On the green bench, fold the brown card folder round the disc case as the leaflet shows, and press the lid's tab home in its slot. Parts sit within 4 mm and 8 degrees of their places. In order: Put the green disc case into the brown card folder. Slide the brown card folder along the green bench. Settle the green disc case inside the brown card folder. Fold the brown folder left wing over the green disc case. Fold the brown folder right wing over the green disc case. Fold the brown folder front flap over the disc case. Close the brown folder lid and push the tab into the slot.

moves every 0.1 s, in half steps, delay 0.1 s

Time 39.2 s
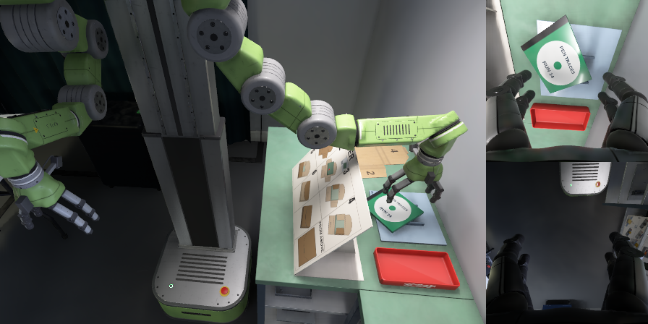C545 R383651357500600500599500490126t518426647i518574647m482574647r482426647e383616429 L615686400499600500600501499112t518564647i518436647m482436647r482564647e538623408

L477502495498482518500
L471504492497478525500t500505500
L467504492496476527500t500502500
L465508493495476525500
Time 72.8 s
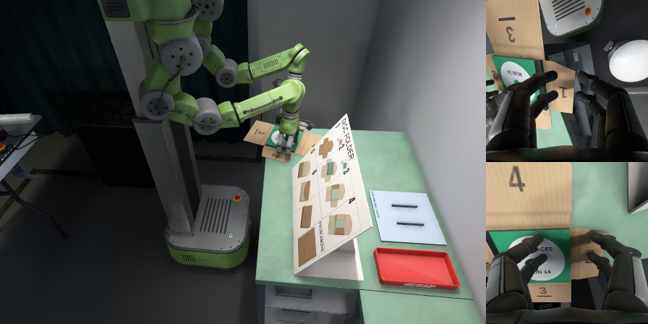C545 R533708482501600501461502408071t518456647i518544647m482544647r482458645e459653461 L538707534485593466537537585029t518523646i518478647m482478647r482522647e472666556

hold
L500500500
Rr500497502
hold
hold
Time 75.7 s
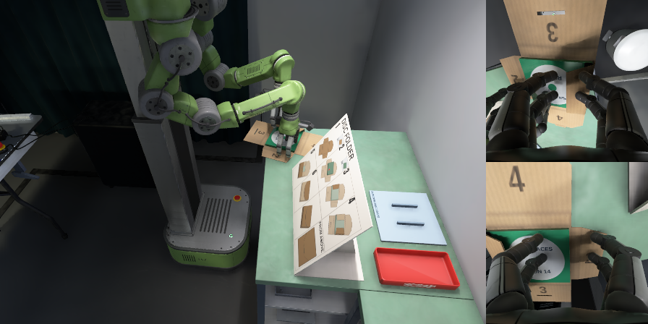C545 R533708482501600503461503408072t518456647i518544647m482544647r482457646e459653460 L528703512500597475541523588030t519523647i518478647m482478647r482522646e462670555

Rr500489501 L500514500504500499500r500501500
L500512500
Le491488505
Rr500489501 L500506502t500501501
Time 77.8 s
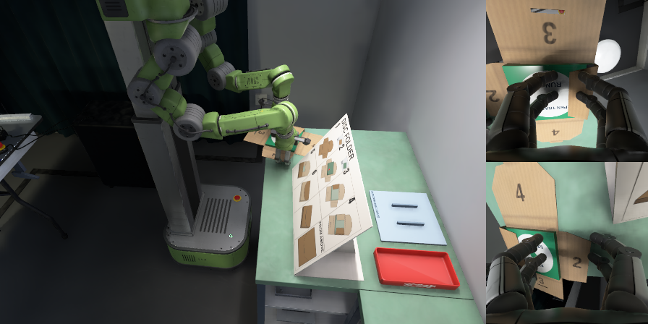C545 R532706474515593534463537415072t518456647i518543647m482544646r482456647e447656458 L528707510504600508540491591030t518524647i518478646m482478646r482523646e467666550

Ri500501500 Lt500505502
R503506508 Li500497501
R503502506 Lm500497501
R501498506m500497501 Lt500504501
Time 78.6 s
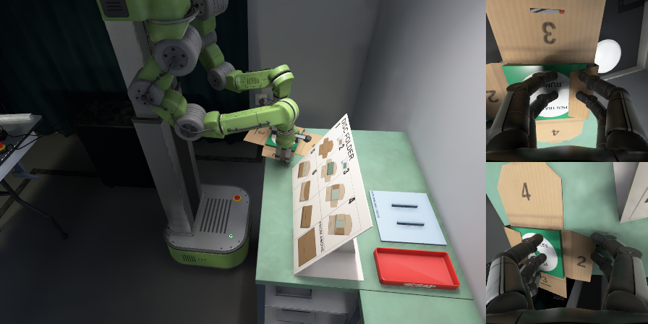C545 R533704475515593534463537415072t518456647i518544647m482548647r482456647e447656458 L528707510504600508540491591031t518524647i518478646m482478646r482523646e467666550

R508478513m500492500 Li500496502
R509476517m500490500 Lt500501501i500498501m500499501r500499500
R509480519m500488500 Lt500496499i500505499m500505499r500494499
R509484519m500486500 Lt500492497i500510497m500511497r500489497
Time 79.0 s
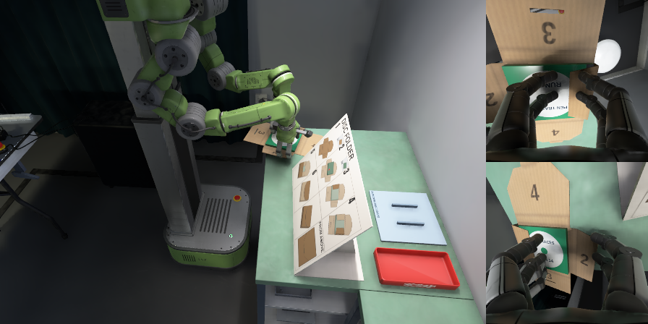C545 R534700477515593534463537415072t518456647i518544647m482551647r482456647e449655458 L528707510504600508540491591030t518524647i518478646m482478646r482522646e467666550

R509490519m500484500 Lt500499500i500499501m500499501r500501501
R506494513502500500500m500482499 Lt500500501m500495502
R497496496m500480499 Lm500493502r500508502
R489500479m500480499 Lt500502502i500493502m500493502r500508502
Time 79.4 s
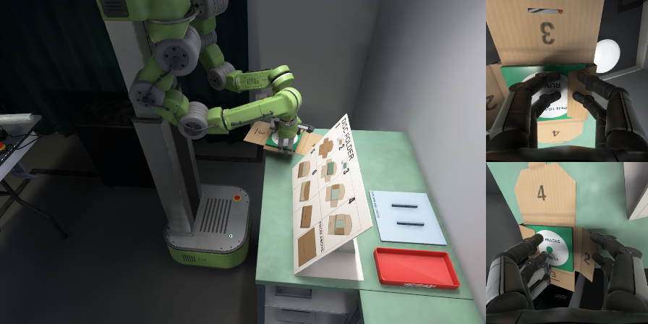C545 R534697478514593533463536415072t518456647i518544647m482545646r482456647e450654458 L528707510504600509540490591024t519522645i518482645m482482645r482518645e467666550

R488516471m500485499 Lt500502502i500493502m500493502r500509502
R491530469m500502501 Li500492502m500492502
R495538477m500510501 Lt500503502i500492502m500492502r500508502
R498536486m500511501 Lt500504502i500492502m500492502r500507502
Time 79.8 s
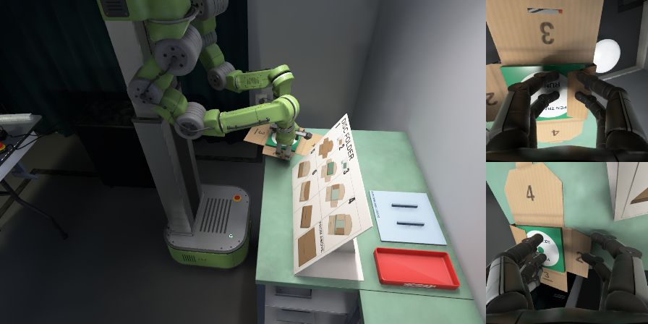C545 R532702473515593534463538415072t518456647i518544647m482537646r482456647e447655458 L528707510504600509540491591026t519521646i518480646m482479646r482522646e467666550

R501526496m500507500 Lt500504502i500492502m500492502r500507502
R502512500 Lt500504502r500506502
Rm500502500 Li500492502r500506502
Lm500493502
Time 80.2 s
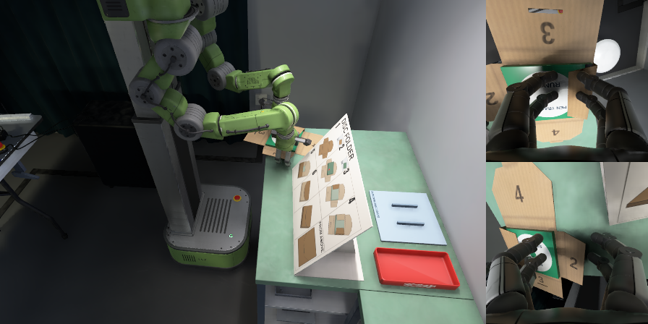C545 R532706472515593534463537415072t518456647i518544647m482543646r482456647e447656458 L528707510504600508540491591029t519522647i518478646m482478646r482524646e467666550

Li500493503m500493502r500505502
hold
Lm500493502r500504502
hold
Lt499503501i500492502
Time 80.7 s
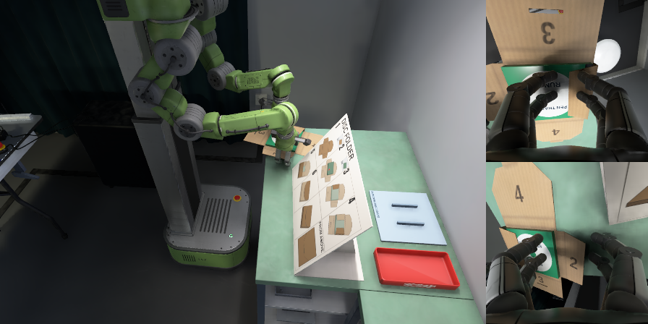C545 R532706472515593534463537415072t518456647i518544647m482544647r482456647e447656458 L528707510504600508539491591030t518523647i518477646m482476647r482524647e467666550

R502500502 Lm500494502r500503501
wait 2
Lr500502501
Lm500495502
R507502507
R515504520500498500500 Lr500501501
R519504532
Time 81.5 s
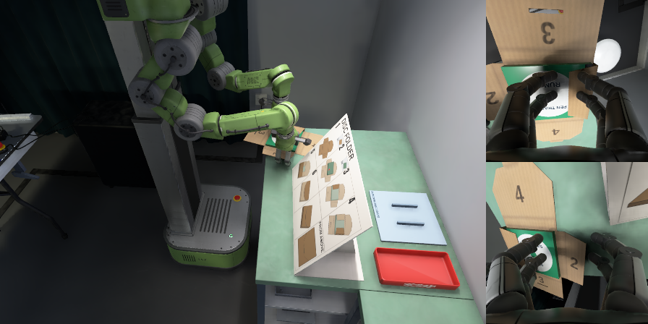C545 R533706473515593534463537415072t518456647i518544647m482544647r482456647e448657458 L528707510504600508539491591030t518523647i518477647m482476647r482524647e467666550

R518500538500498500500
R515492536 Lt500502500i500492502
R512478527m500499500
R509470521 Lm500496501r500500501
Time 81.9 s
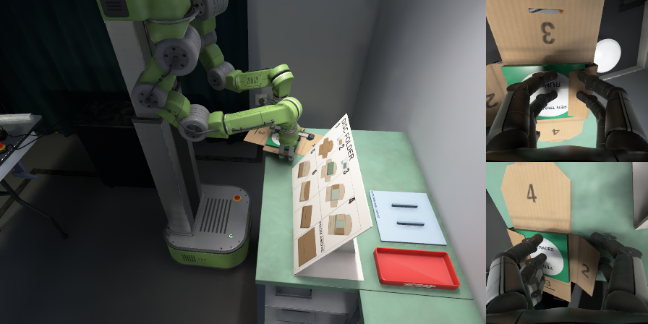C545 R536705480514593534464537414072t518456647i518544647m482546646r482456647e452657458 L528707510504600508540491591030t518523647i518477647m482476647r482524647e467666551

R509472523m500497500 Lr500500501
R512476527m500496500 Lr500499500
R514480528 Li500492502
R515486530m500495500 Lt500501500
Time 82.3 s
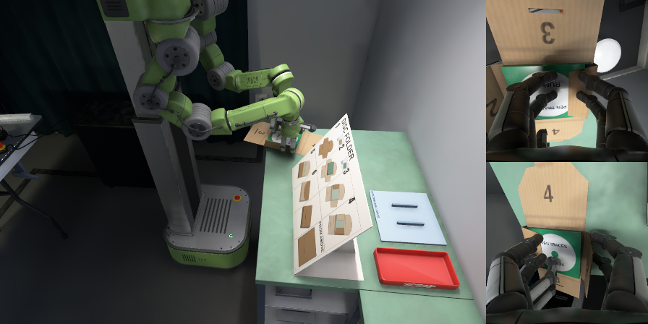C545 R538700485515593534464537414072t518456647i518544647m482547647r482456647e455656458 L528707510504600508540491591031t518524647i518477646m482476647r482524647e467666551

R515494534
R515500534m500494500 Lm500497501
R513504530m500494500 Lm500497502
R509508523 Lt500500501
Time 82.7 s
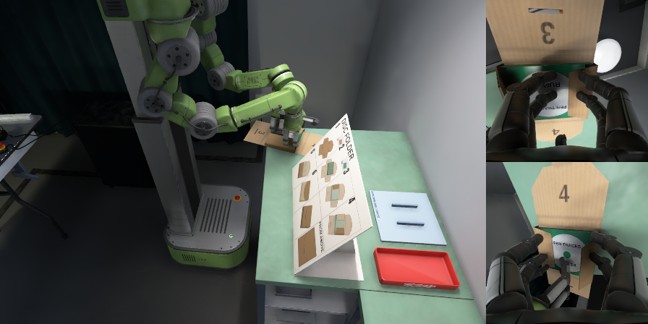C545 R541698491514593534464537414072t518456647i518544647m482546647r482456647e458656459 L528707510504600507540492591031t518524646i518477646m482476646r482524647e467666551

R506514515m500494500 Li500491503r500499500
R505518509498500500500m500494500 L497514505496500503500m500498502r500498500
R503518506492500503500 L499508506486498502500
R503518506487500506500 L499504508478498503500m500498501r500499500
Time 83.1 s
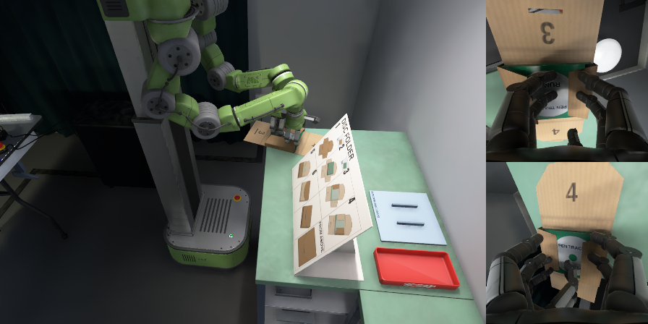C545 R542701494514594533464535414072t518456647i518544647m482541646r482456647e460656460 L528707510504600505540494592031t518523647i518476647m482476648r482523647e466667551

R503516510479500509500m500499500 L499502508470500502500i500495501m500501499
R503514510473500510500m500501500 L499500508466502503500i500503499m500502499
R503512510471500510500m500502500 L499500508466502501500i500507498m500502499
R503512508471500512500m500503501 L499502506474500500500i500507498
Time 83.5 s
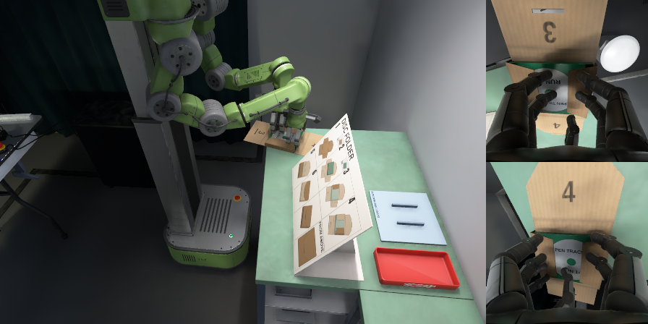C545 R543704496507598517462519409072t518456647i518544647m482539646r482456647e467654463 L528705511502599485540513591035t519522646i518471649m482476647r482522647e463669555

R503510508471500512500m500504501 Lm500501499
R503508506479500507500m500504501
Rm500504500
R498500498498500500500m500504500 Lt500504501
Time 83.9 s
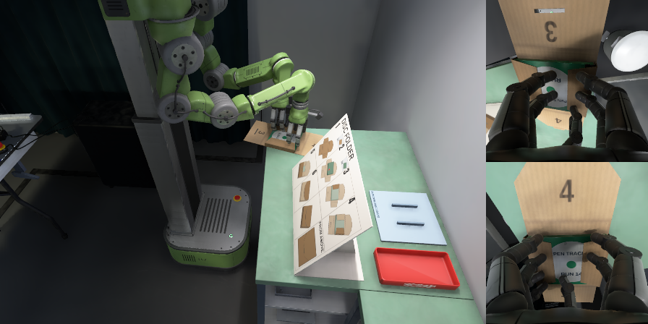C545 R544706497500600500461500408072t518456647i518544647m482542647r482456647e473651467 L528705512502597478539520590029t519521646i518476647m482477647r482522647e461670555

R497500496
Rm500504500
Lt499504502
L498506500t499504502
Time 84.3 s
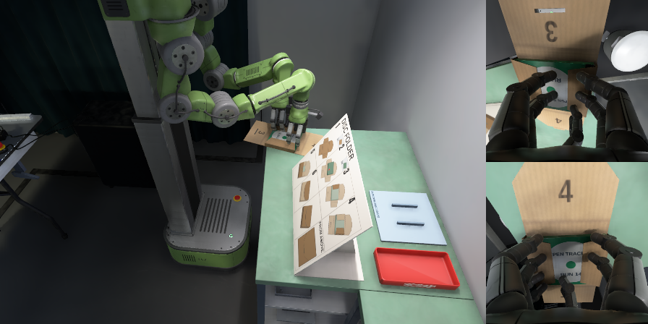C545 R543706496500600500461500408072t518456647i518544647m482544647r482456647e473651467 L528705512502597478539520590029t519522646i518476647m482477646r482522647e461670555

Lt499505502
hold
L498502500500506498500t500497501i500506500m500505500r500495500
Rm500502500 L498496498503514492500
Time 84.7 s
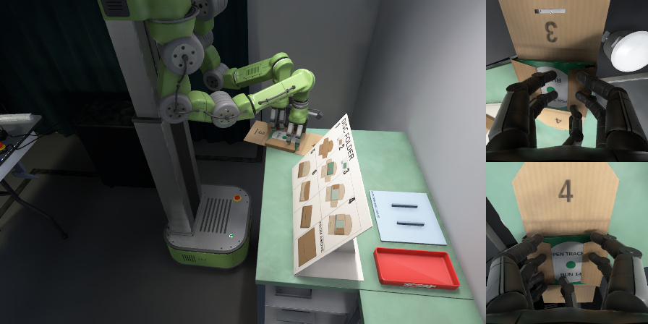C545 R543706496500600500461500408072t518456647i518544647m482544647r482456647e473651467 L528705512502597478541520589028t518521646i518477647m482478646r482522647e461670555

L496484499508526483500t500495500i500506500r500495500
L488468502512538474500t500495500i500505500m500505500r500496500
R498502500 L477468505517546467500t500495498i500506498m500505498r500494498
R498504500m500501500e500504500 L463480510519550465500t500489496i500516494m500515495r500484494e443488541
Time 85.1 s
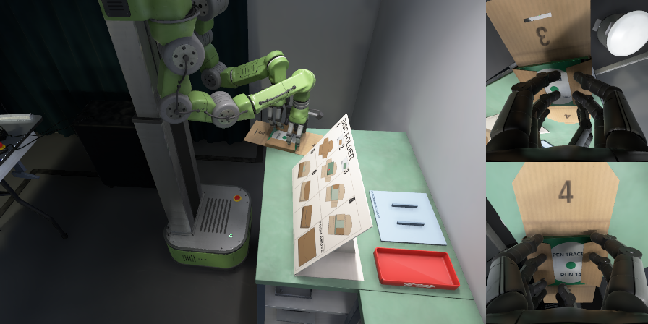C545 R544706496500600500461500408072t518456647i518544647m482545647r482456647e473651467 L526700512513598484564504577015t518515647i518484647m482484646r482516646e456668558

R498506500e500500500 L453496513517550465500t500498499i500503499m500502499r500497499
R498508500m500499500e498498498 L451504513517550465500t500502502i500497502m500498502r500503502
R498510498m500499500 L451508513517550465500e439488580
R498512498 L454508515519550467500
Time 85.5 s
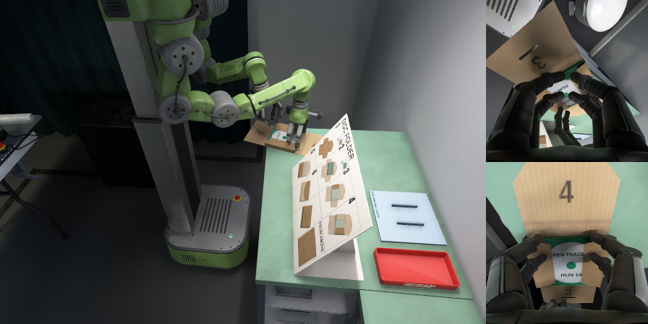C545 R544706496500600500461500408072t518456647i518544647m482546646r482456646e473651467 L517700515533594488584476548011t518514647i518487646m482486646r482513646e443667572

R498514498 L454508515517550467500t500501500i500498500
Rm500498501 L454510515517550465500
L454510515517550465500
Rm500497501e496504499 L454510515517550467500e540464619
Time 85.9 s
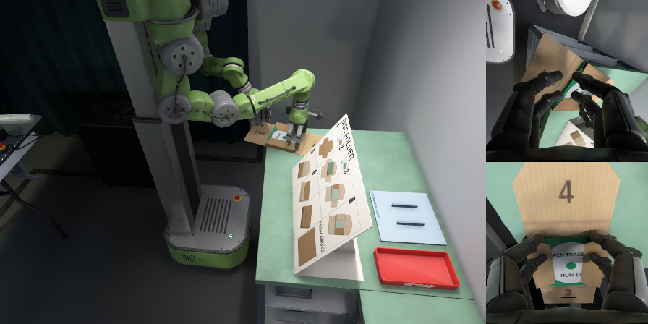C545 R544707496500600500461500408072t518456647i518544647m482546646r482456646e473651467 L508701519551585485586450511014t518515647i518485647m482485647r482515647e439660594

L454510515517550467500
Rr500499501 L458510514517548467500
Rm500496501 L463514512514540472500
L471524508510526482500
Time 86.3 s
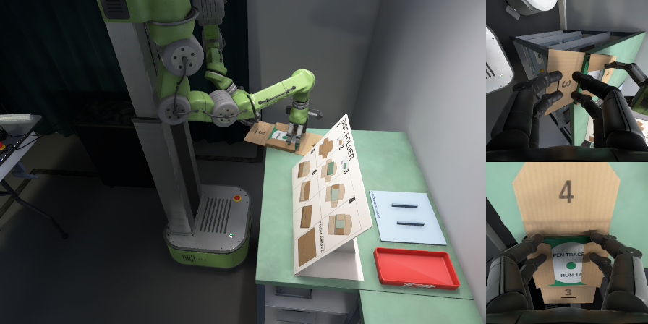C545 R544707497500600500461500408072t518456647i518544647m482546646r482456646e473650467 L499703522563574475570433478014t518515647i518485647m482485647r482515647e462652613

L481526505505514491500
Rm500495502 L490520499
L496514499
Rm500494502 L498506498
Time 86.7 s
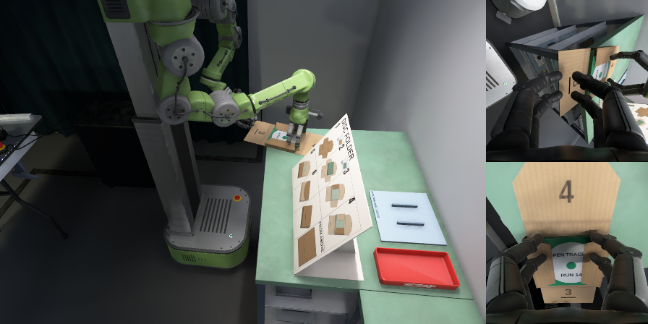C545 R544706496500600500461500408072t518456647i518544647m482545647r482456646e473650467 L497707522564572473566430472014t518515647i518485647m482485647r482515647e474651613

Rr500499501
hold
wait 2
Rm500494500
L502500498
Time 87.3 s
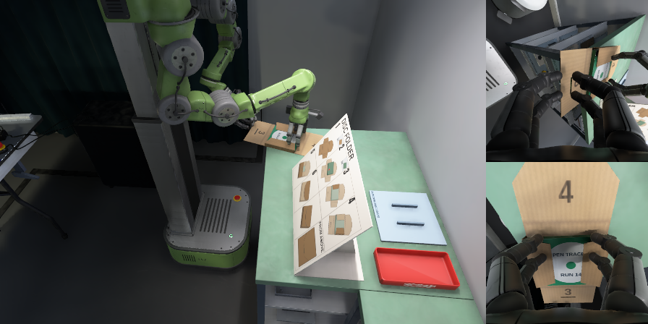C545 R544706496499600500461500408072t518456647i518544647m482545647r482456647e473650467 L496708522564572473566430472014t518515647i518485647m482485647r482515647e474651613

Rm500494500
hold
Rm500493500
hold
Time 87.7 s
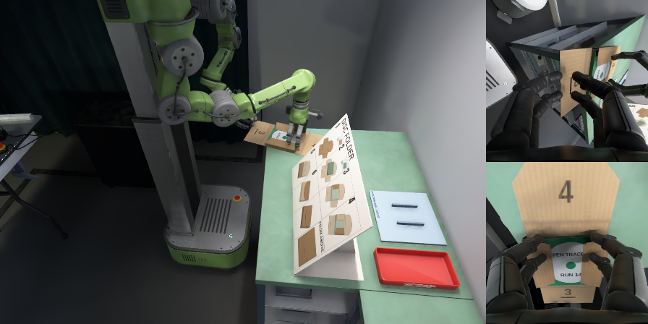C545 R544706496500600500461500408072t518456647i518544647m482545647r482456647e473650467 L496708522564572473566430472014t518515647i518485647m482485647r482515647e474651613

hold
hold
Rm500494501 L500520500
L504536499
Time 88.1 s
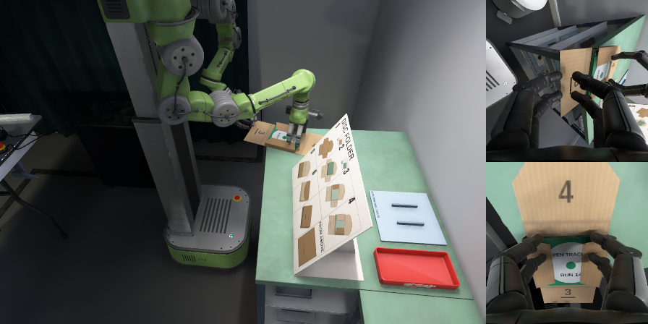C545 R544706496500600500462500408072t518456647i518544647m482544646r482456647e473650467 L496709522564572473566430472014t518515647i518485647m482485647r482515647e474651613

L515530494500500498500
L527510488
L521490491501500504500
L511476494503500510500
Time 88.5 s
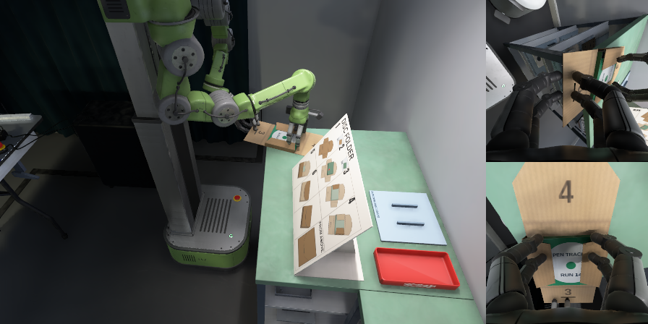C545 R544706496500600500462500408072t518456647i518544647m482544647r482456647e473650467 L500712521564572473566431472014t518515647i518485647m482485647r482515647e461653613

L506464497
Rm500495501 L508454497
L515448494
L523446489i500501500
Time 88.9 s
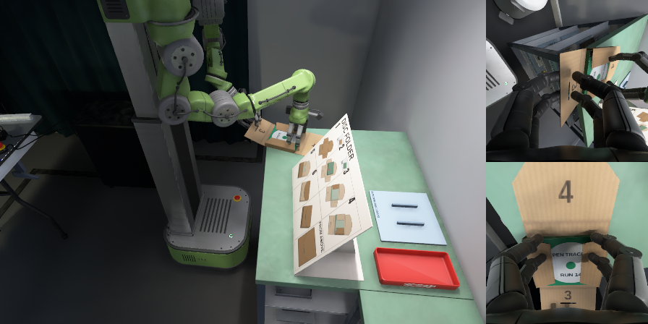C545 R544706496500600500461500408072t518456647i518544647m482544647r482456647e473650467 L502703520562574474569433471015t518515647i518484647m482484647r482515647e451652612

L532448485
L540452482
Rr500499500 L550458482
L558468483m500502499
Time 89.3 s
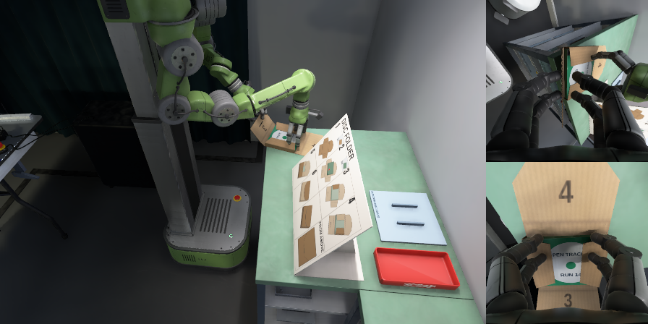C545 R544706496500600500461500408072t518456647i518544647m482543647r482456647e473650467 L510693517562574474569433471015t518515647i518484647m482484647r482515647e438656602

L566478482i500502500
L570488480
L570502480
Rm500496501 L566514480i500502499
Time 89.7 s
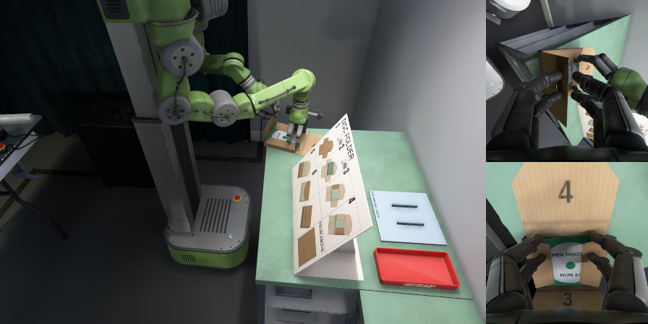C545 R544706496500600500461500408072t518456647i518544647m482543647r482455646e473650467 L523691513562574474569433471014t518515647i518485647m482485646r482515647e434663584

Rr500500501 L548526485
Rm500497501r500501501 L529534490m500499500
L506540497
L490540503
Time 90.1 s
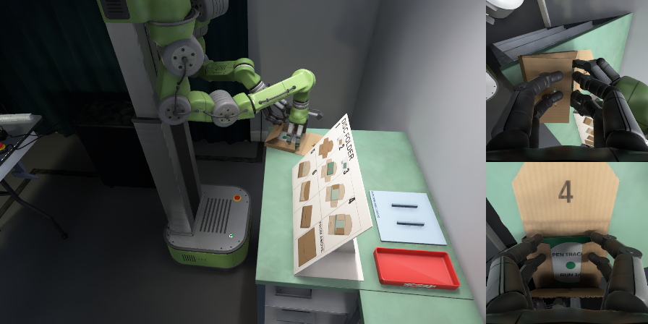C545 R544706496500600500461500408072t518456647i518544647m482543647r482456647e473650467 L530697511562574474568433471012t518515647i518487646m482487646r482515647e436666578

Rm500497500 L479536509m500498501
L477528509i500498501
L479520509i500497501m500497502
L485516506i500496501m500496502
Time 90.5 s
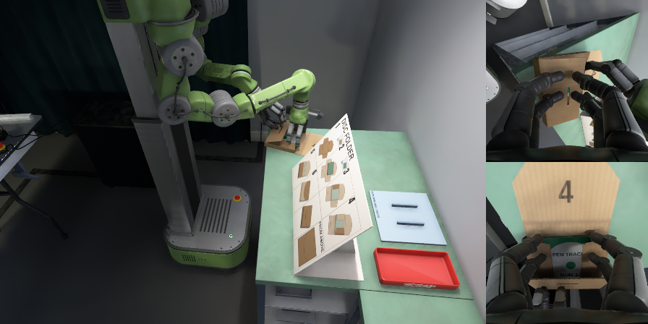C545 R544706496500600500461500408072t518456647i518544647m482543646r482456647e473650467 L526703513562574474568433471011t518515647i518488645m482488645r482515647e433664583

Rm500497501 L492514503i500495502m500495503
Rm500498501 L500514500m500494503
Li500494503m500492503
Li500493503
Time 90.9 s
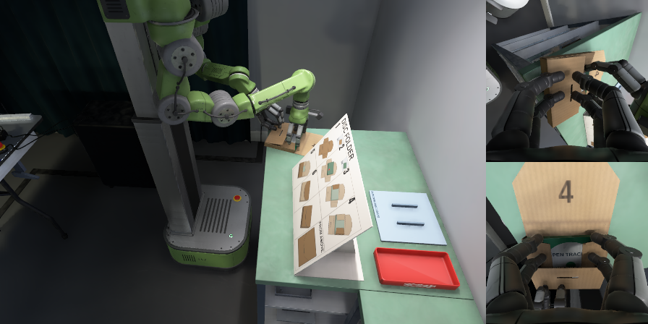C545 R544706496500600500461500408072t518456647i518544647m482543646r482456647e473650467 L525704513562574474568433471010t518515647i518488646m482489646r482515647e433664584

Rr500501500 Li500492503m500491503
Lm500490503
Li500491503
Ri500499500m500497501 Li500491502m500489502
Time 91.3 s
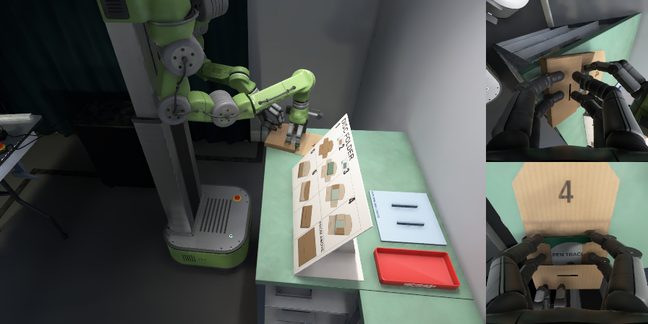C545 R544706496500600500461500408072t518456647i518544647m482543646r482456646e473650467 L525704513562574474568433471011t518515647i518488646m482488646r482515647e433664584

R498510500500506500500t500506500i500494500m500493500r500507500 Li500490502
R498502500498516502500t500512500i500488500m500488500r500512500 Lm500489502
R502488500499530504500t500512500i500488500m500488500r500512500 Lm500489503
R510472499497546505500t500512500i500488500m500488500r500512500 L498510500i500490503m500489503
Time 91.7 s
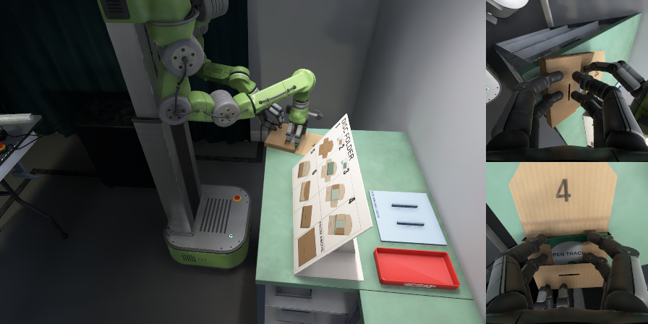C545 R544706496498600499451498413053t518466647i518535647m482535646r482464646e474650468 L525704513562574474568433471012t518515647i518486646m482486646r482515647e433664584

R522470501497554507500t500511500i500488500m500488500r500512500 Lm500489503
R535482501497556507500t500505500i500495500m500495500r500510500 Li500490503
R543494502497558507500t500505500i500495500m500495500r500504500 Lm500488503
R547500501497558508500t500501500i500499500m500499500
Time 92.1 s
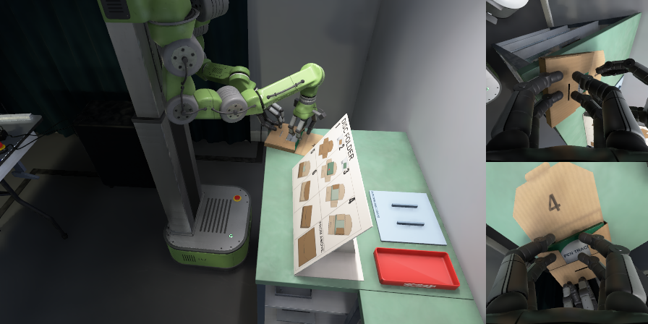C545 R550702497493600499421493439035t518475647i518526647m482526646r482475646e483647470 L525704513562574474568433471013t518515647i518486646m482486646r482515647e433664584

R547502501497556508500t500507498i500490498m500491498r500507498 Li500490503
R546502499497556507500t500501500i500498500m500498500r500502500 Li500489503m500488503
R544502499497556507500t500506498i500492498m500493498r500507498
R545502501497558507500t500498501i500502501m500502501r500499501 Lm500488503
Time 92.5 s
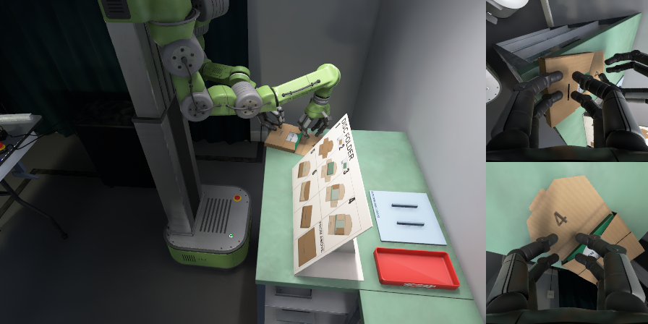C545 R560702497486599501404486476026t518479646i518521646m482521646r482478646e495645473 L526704513562574474568433471013t518515647i518486646m482486646r482515647e433664584

R545502501497556507500 Lm500487503
R546502499497556505500i500504501
R546502499497556505500
R544504499497558507500 Lm500487504
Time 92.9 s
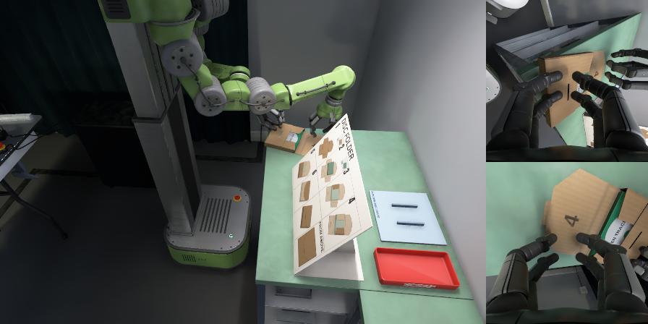C545 R569703497482598505403481517029t518478647i518523647m482522646r482478646e507642474 L526703513562574474568433471013t518515647i518485646m482485646r482515647e433664584

R536512499499546504500 Li500489504
R524524500500526502500
R512524500
R506516499500502498500
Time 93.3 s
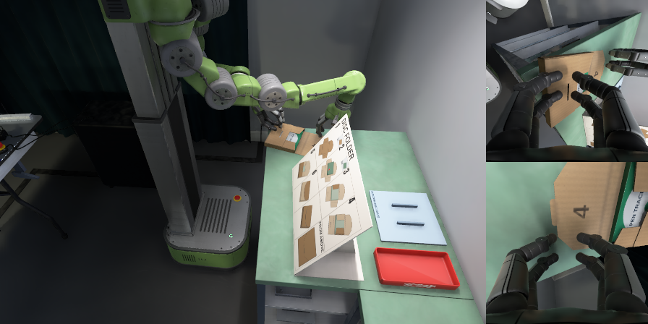C545 R575707498480598508410478538030t518478647i518523647m482522646r482478646e513640474 L526703513562574474568433471014t518515647i518485647m482485647r482515647e433664584

R500510498 Li500489503
hold
hold
R500498500
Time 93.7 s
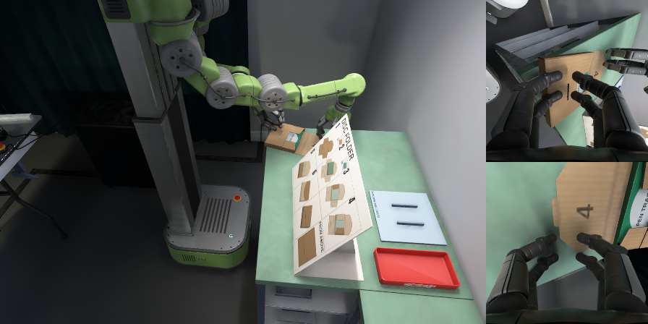C545 R575708497481598508410479538030t518478647i518523647m482522646r482478646e513640474 L526703513562574474568433471014t518515647i518485647m482485647r482515647e433664584

hold
R498502498 Lm500487503
R492508499
R488512500
R486508502
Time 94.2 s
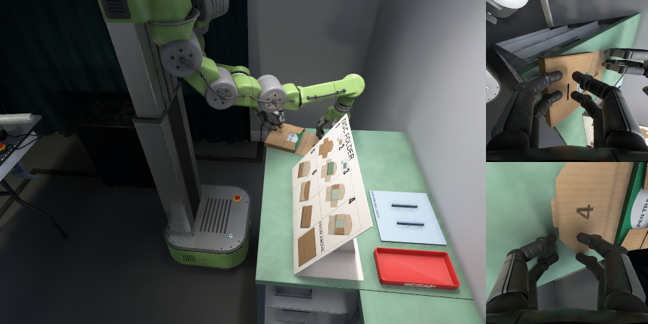C545 R575709497481598508410479538029t518478646i518523647m482522646r482478646e512642474 L526703513562574474568433471014t518515647i518485647m482485647r482515647e433664584

R486506502t500499500
R484506504
R486506504
Rt500499501 Li500489502
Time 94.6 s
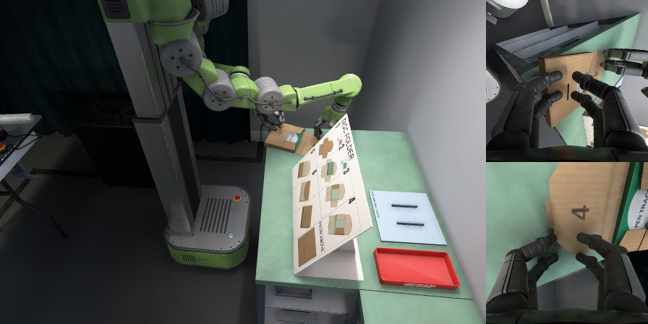C545 R573709498482598508410480538030t518477646i518523647m482522646r482478646e510643474 L526703513562574474568433471014t518515647i518485647m482485647r482515647e433664584

R494504501t500499501
R494498501 Lm500487502
R494492501
R496486499
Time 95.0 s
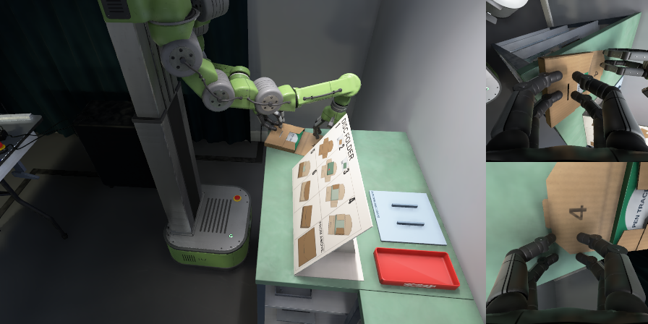C545 R572709498481598508410479538031t518476647i518523647m482522646r482478646e510643474 L526703513562574474568433471014t518515647i518485646m482485646r482515647e433664584

R496480501 Lm500487503
R494474501
R490470501 Li500489503
R488466504
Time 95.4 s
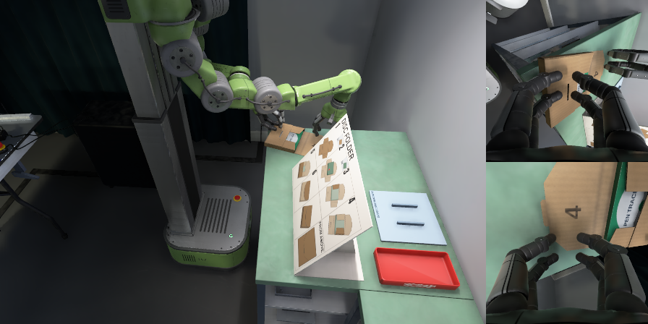C545 R571704499481598508410479538031t518476647i518523647m482522646r482478646e508642474 L526703513562574474568433471014t518515647i518485646m482485646r482515647e433664584

R485464506
R481462509
R475464510 Lm500487504
R473470508
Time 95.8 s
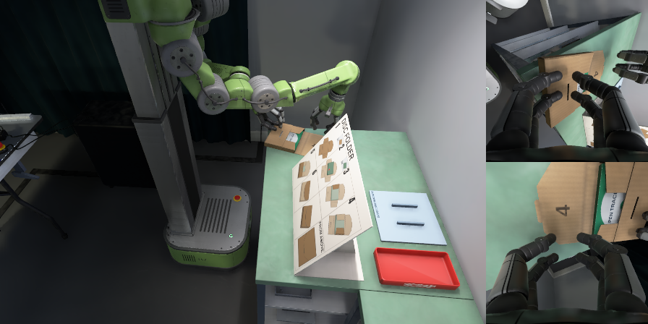C545 R567696501481598508410480538031t518476647i518523647m482522646r482478646e505641474 L526703513562574474568433471014t518515647i518485646m482485646r482515647e433664584

R475476508
R479482507
R487486506 Li500490504
R504488497
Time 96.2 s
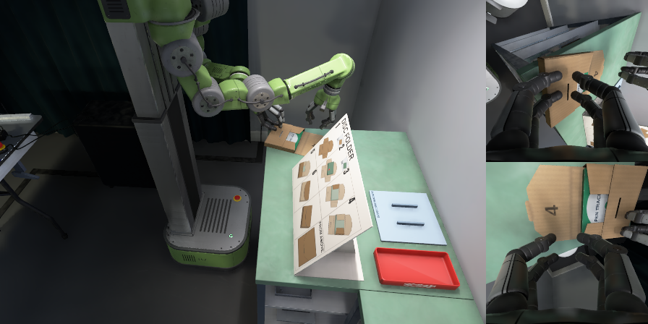C545 R563692502481598508410480538031t518476647i518523647m482522646r482478646e502641474 L526703513562574474568433471014t518515647i518485646m482485647r482515647e433664584

R522494487
R540512470 Lm500488503
R544534455
R534548442 Li500489503
